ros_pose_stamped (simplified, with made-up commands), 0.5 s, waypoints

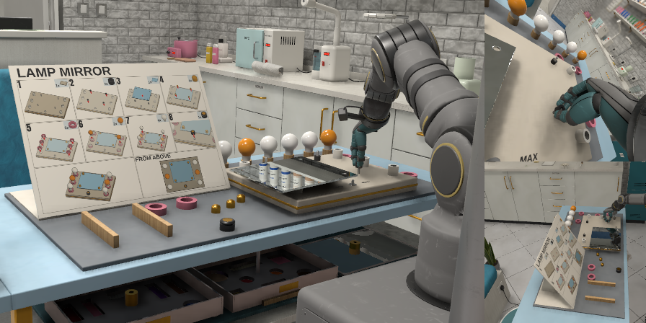R 598 -338 909, 0 -1 -100, 83 -55 0, 8, tips 13 29 104, 20 49 106, 5 50 105. Base. Camera -365 647 1234, 80 -55 -24, -56 -83 4
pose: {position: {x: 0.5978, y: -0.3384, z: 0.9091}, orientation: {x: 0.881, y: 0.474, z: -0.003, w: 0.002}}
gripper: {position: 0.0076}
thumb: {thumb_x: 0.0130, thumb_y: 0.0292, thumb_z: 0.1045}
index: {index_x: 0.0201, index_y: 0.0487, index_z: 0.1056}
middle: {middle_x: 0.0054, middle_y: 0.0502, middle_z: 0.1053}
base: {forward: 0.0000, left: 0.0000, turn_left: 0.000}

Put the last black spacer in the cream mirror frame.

pose: {position: {x: 0.5980, y: -0.3385, z: 0.8947}, orientation: {x: 0.881, y: 0.473, z: -0.002, w: 0.001}}
gripper: {position: 0.0000}
thumb: {thumb_x: 0.0145, thumb_y: 0.0388, thumb_z: 0.1015}
index: {index_x: 0.0192, index_y: 0.0428, index_z: 0.1037}
middle: {middle_x: 0.0050, middle_y: 0.0465, middle_z: 0.1035}
base: {forward: -0.0002, left: 0.0004, turn_left: 0.000}
